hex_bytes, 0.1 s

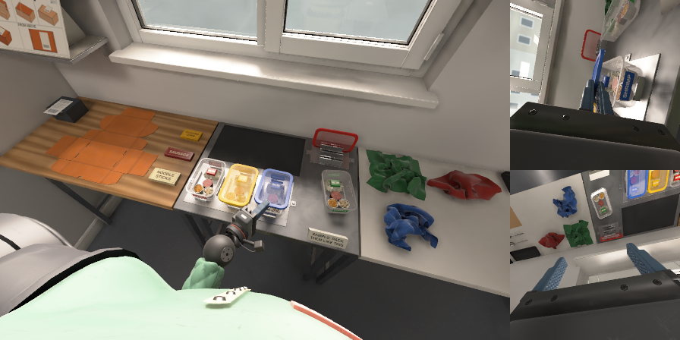R 402 115 494, 0 100 0, -97 0 26, 110. L 31 649 337, 64 14 76, -4 99 -15, 6. Head 15 53. Camera 1574, 0 80 60, 100 0 0

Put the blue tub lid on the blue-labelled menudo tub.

8037FB8008008008000007F683980D8087FF808F78800800
